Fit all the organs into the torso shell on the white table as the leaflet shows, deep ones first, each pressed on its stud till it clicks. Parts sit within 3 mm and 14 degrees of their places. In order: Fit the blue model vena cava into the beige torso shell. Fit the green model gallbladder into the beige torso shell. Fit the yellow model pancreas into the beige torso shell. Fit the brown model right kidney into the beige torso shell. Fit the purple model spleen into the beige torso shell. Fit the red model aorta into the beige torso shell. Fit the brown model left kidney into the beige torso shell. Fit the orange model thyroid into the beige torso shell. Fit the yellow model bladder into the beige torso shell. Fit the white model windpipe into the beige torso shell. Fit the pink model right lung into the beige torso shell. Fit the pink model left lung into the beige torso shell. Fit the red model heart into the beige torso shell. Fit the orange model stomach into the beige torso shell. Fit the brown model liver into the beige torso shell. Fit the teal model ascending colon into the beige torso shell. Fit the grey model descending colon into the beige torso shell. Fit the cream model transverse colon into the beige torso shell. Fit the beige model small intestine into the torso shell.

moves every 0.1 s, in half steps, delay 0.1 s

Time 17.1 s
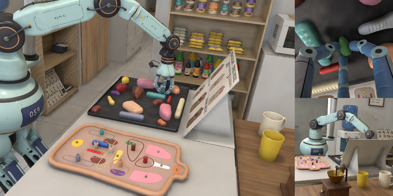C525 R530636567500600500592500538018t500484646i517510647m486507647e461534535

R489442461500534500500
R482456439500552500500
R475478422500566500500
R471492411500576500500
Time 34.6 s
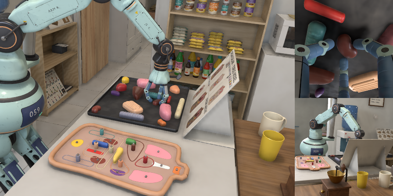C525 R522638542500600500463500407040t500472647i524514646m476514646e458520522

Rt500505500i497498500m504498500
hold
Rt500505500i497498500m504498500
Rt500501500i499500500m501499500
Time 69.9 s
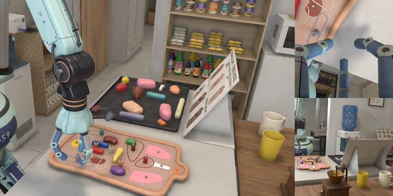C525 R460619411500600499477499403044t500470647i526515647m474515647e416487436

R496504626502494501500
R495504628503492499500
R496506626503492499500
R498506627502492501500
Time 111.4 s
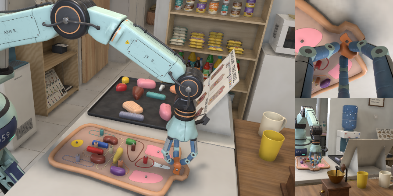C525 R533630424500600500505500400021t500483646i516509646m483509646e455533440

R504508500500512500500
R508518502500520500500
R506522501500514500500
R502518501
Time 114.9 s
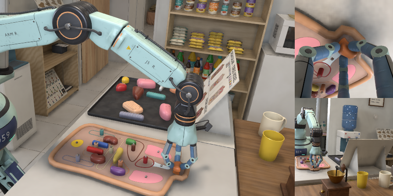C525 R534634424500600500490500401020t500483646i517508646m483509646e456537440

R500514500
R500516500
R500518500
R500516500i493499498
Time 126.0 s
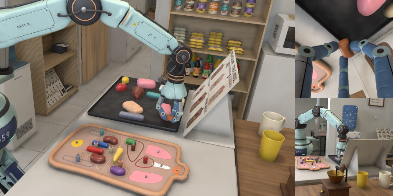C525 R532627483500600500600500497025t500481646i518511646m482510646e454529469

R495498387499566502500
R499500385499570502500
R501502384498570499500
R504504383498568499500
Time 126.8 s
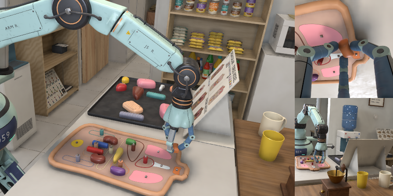C525 R532628431499600501546501411025t500481646i518511646m482510646e455531442

R508510454498526499500
R504506479498512499500
hold
Ri492495496m508499497
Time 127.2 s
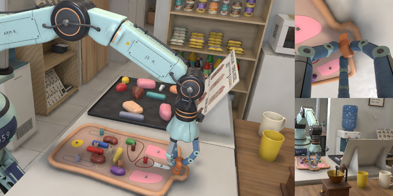C525 R534629423500600500531500405025t500481646i518511646m482510646e455534439

hold
hold
R499508502500492500500
R499516502500484500500
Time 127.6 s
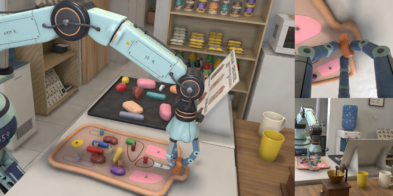C525 R534630423500600500531500405025t500481646i519511646m482511646e455534440

R499520502500488500500
R500518500
R500518500m506498498
R500516500
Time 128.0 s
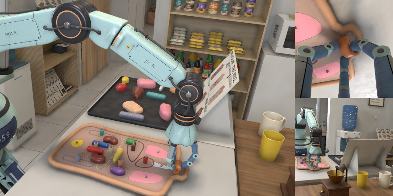C525 R533634423500600500538500408025t500481646i519511646m483511646e456537440

R500512500
R500510500
R500510500
R500508500
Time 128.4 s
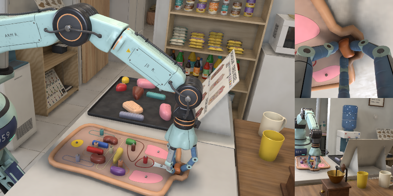C525 R533636423500600500538500408025t500481646i518511646m482511646e456538439

hold
hold
R502500501500500500500
hold
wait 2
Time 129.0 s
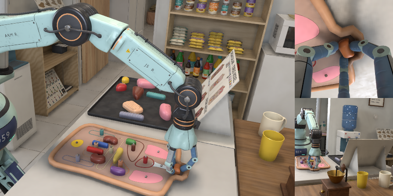C525 R533636423500600500538500408025t500481646i518511645m482511646e456538439

R500500500i492496497m508497497
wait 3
Rt500503499i495497498m505498498
R502504501t500501500i498499500m502499500
Rt500499500i501501500m499501500
R502492501t500499500m499501500
R497474501
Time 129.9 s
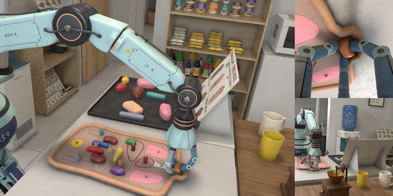C525 R533636423500600500538500408026t500480646i518511646m480511646e456537440

R484452505
R464436509t500498500
R438426515
R416426520t500498500i501500501
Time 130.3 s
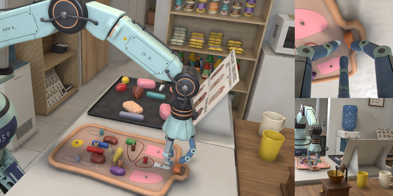C525 R530627424501600500538499408028t500479646i519512646m480511646e453527440

R398446524501498503500
R388470526m499500500
R384490528
R385504526
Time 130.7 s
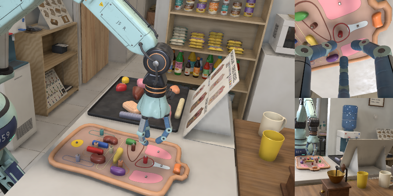C525 R508615429501600500539499408030t500477646i520512647m480511646e438503443

R392512526
R408514522
R436512515501498503500
R460508509
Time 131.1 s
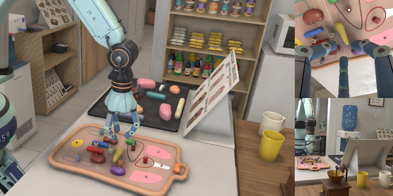C525 R485617435501600500539500408030t500477646i520512647m480511646e427492446

R482504504
R495502502500500500500
R500500500
hold
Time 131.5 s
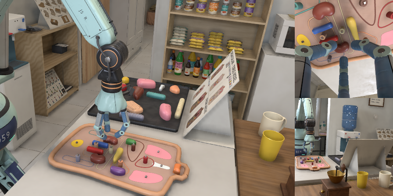C525 R480618436500600500540500408030t500477646i520512647m480511646e425490446

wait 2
B500501500
B500504500
B500508500
B500513500
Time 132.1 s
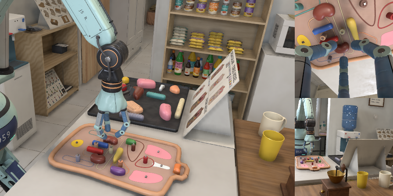C525 R480618438500600500540500408030t500477646i520512647m480511646e425490448

B500517500
B500521500
B500524500
B500527500
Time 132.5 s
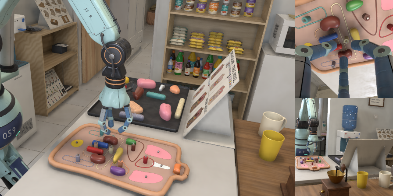C525 R482618445500600500540500408030t500477646i520512647m480511646e426490454

B500530500
B500532500
B500534500
B500536500
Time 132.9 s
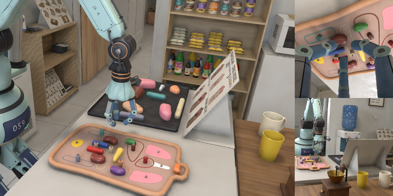C525 R486618460500600500540500408030t500477646i520512647m480511646e430490470

B500537500
B500537500
B500538501
B500537501
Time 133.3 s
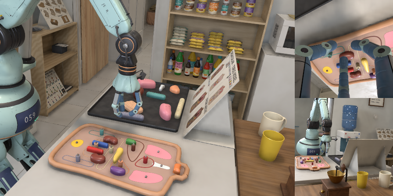C525 R489618474500600500540500408030t500477646i520512647m480511646e433490482

B500536500
B501535500
B501533500
B500531500
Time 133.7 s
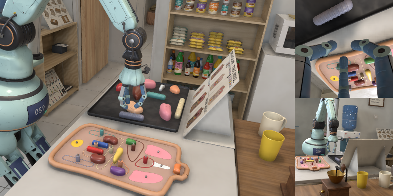C525 R494618491500600500540500408030t500477646i520512647m480511646e438490502

B500528500
B500525500
B500522500
B500518500
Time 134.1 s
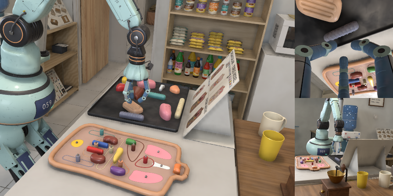C525 R496618501500600500540500408030t500477646i520512647m480511646e440490510

B500514500
B500510500
B500507500
hold
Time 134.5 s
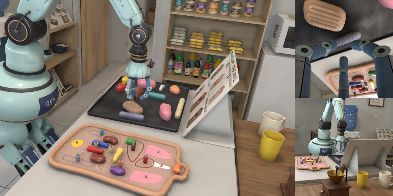C525 R498618507500600500540500408030t500477646i520512647m480511646e442490517

hold
hold
R496502516t500492500i507504500m494504500
R492502541t500490500i509505500m492505500
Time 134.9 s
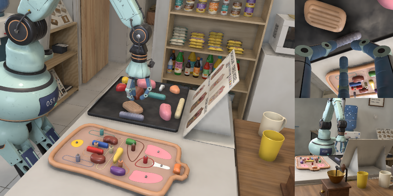C525 R497618508500600500540500408033t500475646i521512647m478512646e442490518

R488504572
R484506597
R480508618
R478508630
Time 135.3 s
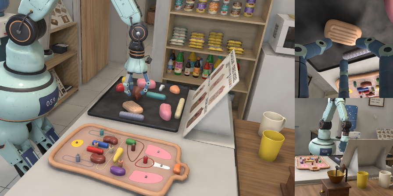C525 R495619525500600500540500408049t500467646i529517647m472516646e441489524

R475508631
R476508634
R476508634502502501500
R476510634
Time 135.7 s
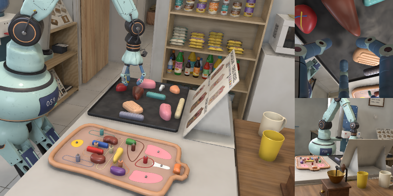C525 R490621555500600499540499408050t500467646i529517647m472516646e441489536

R476510634
R478514635
R480518622
R482522605
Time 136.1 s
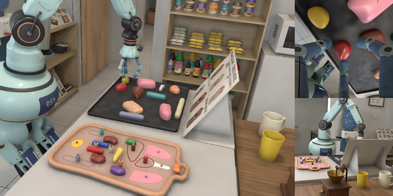C525 R484624587500600499539500408050t500467646i529517647m472516646e442494554

R487518579
R491514552501500498500
R496508525
hold
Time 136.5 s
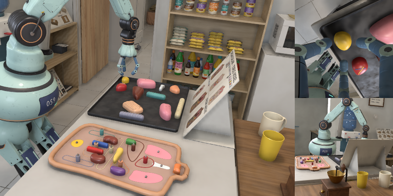C525 R482627599500600499539499408050t500467646i529517647m472516646e443497561

hold
hold
R496512495500532500500
R492524494500558500500
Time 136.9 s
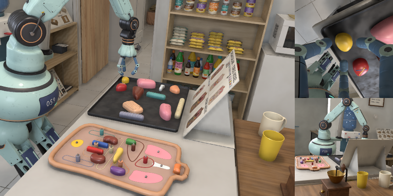C525 R481629599500600500530500405050t500467646i529517647m472516646e443498562

R494536495500542500500
R498542499
R500534500
R500520500t500504500i495497500m504498500
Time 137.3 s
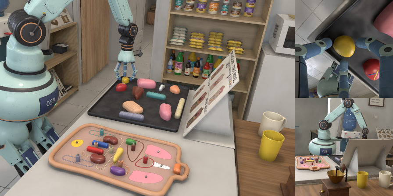C525 R481636599500600500512500401050t500467646i529517647m472516646e446501564

R498508499
Rt500504500
R500500500t500504500i495497500m504498500
Rt500502500i499500500m504498500
Rt500499500m504498500
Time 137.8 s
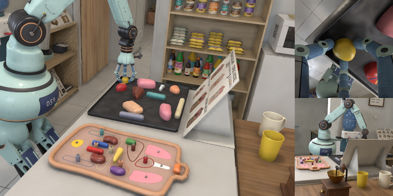C525 R481637599500600500512500401040t500471647i524514647m476514647e447503564

Rt500503499i495497498m503498499
Rt500507498i491494496m506496497
Rt500506498i492495497m505497498
R500498500m504498498
R501486498i494496498
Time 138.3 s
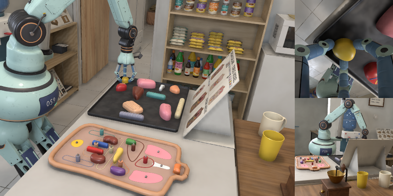C525 R481637599500600500512500401038t500472646i524514646m477513646e447503564

R499470493500496500500i493496498m505497498
R494452472502486501500i493495498m506497498
R491444448502472501500t500506498i492494497m507496497
R486458418500456500500i491494496
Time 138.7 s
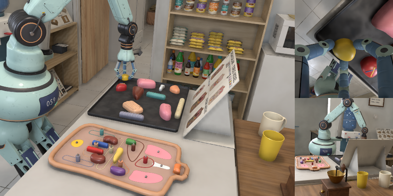C525 R480630595500600501520501402038t500472646i524514647m477513646e442495558

R480478395499442502500
R478492381499434502500i491494497
R476498375500432500500m507497498
R475500373500430500500
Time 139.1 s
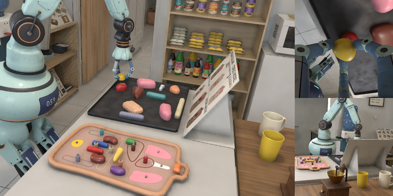C525 R475625571500600501560501420038t500472646i524513647m477513646e438487544

R475500373499430502500
R475500373497430501500
R476500371498428499500
R476500371500428500500
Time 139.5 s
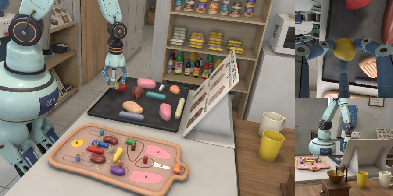C525 R470625546500600501590501456038t500472646i524513647m477513646e435484533

R477500369500428500500
R476500371498430499500
R476500371497430501500
R477502369497428501500
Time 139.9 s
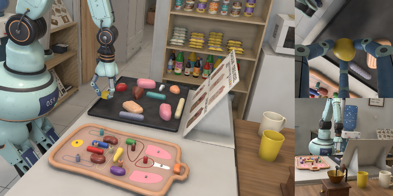C525 R464625514500600501599499515038t500472646i524513647m477513646e431483518

R477502369498428499500
R476502371498430499500
R477502369498430499500
R477504369497428501500
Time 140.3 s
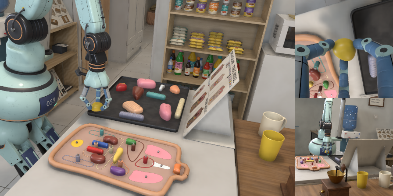C525 R460625490501600501581499559038t500472646i524513647m477513646e430484509

R477506374497430501500
R478512381498436499500
R481516393498444499500
R487514421497458501500
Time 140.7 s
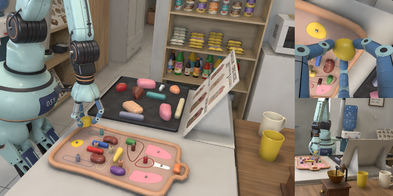C525 R455627462500600501541499591038t500472646i524513647m477513646e429488495

R493510452497472501500
R498506477
hold
hold
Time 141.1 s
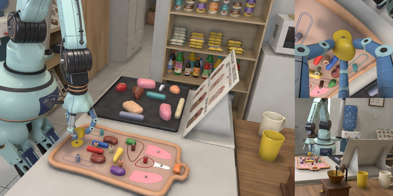C525 R452629450500600501519499598038t500472646i524513647m477513646e429492488

R500500500
R498502499
R493510496500496500500
R489516495500494500500
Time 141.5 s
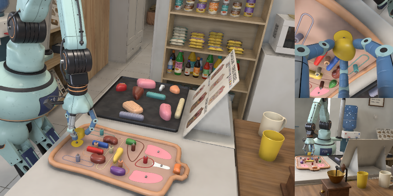C525 R452630450500600500518500598038t500472646i524513647m477513646e429492487

R494518495
R496516498
R500516500
R500516500
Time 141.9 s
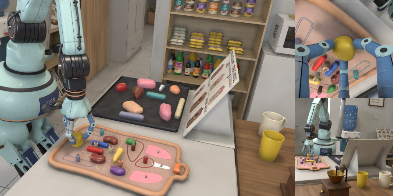C525 R451634449500600500517500599038t500472646i524513647m477513646e431495485

R500512500
R500510500
R500508500
R500508500
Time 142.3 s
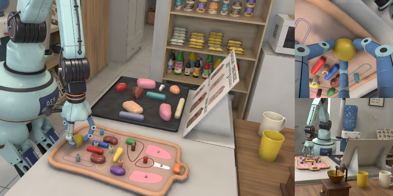C525 R451636449500600500517500599038t500472646i524513647m477513646e432496483

hold
hold
R500500500
hold
hold
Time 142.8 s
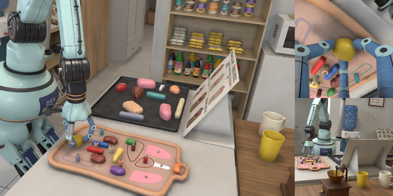C525 R451636449500600500517500599038t500472646i524513647m477513646e432496484

hold
R500500500
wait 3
Ri491495497
R500502500t500503499i496498498m503498499
R497506501t500499500i501500500m499500500
R497508501t500497500i502501500m498501500
Rt500496500i504502500m497502500
Ri503502500
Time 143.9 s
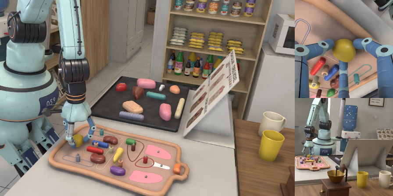C525 R451637449500600500517500599042t500470646i525514647m475514646e432496483

Rt500499500
hold
Ri503501501
R500490500i503502501
R500476500i504502501
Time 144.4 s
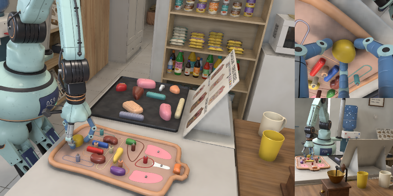C525 R451636449500600500517500599045t500468646i526515646m473515646e432496483

R504460506500498500500m499501500
R509446514500496500500i498499500m500500501
R520448535500488500500t500501500i496498499m502499500
R534466560502480501500t500504499i491495497m507496498
